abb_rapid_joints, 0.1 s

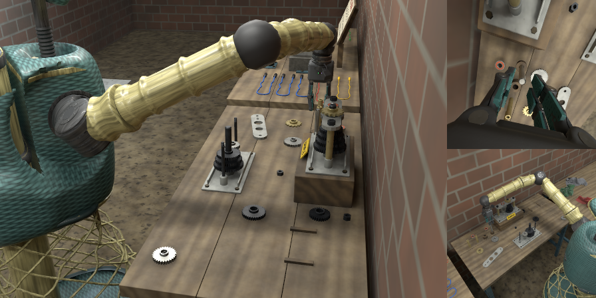R joints 127 38 48 84 -59 -78 -13, 841 -290 166, -1 0 -100, -72 70 1, 35. Torso joints 500. Base. Camera -232 -1479 784, 45 77 -44, 86 -52 -3
MoveAbsJ [126.5,37.9,48.5,84.5,-59.3,-78.0,-13.1], vmax, fine, tool0;
g_MoveTo 34.8;
Set_torso [499.7];
Set_base [0.0,0.0,0.0];

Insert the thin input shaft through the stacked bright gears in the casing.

MoveAbsJ [125.2,38.4,48.7,85.3,-60.5,-76.9,-12.4], vmax, fine, tool0;
Set_base [0.2,0.0,0.0];
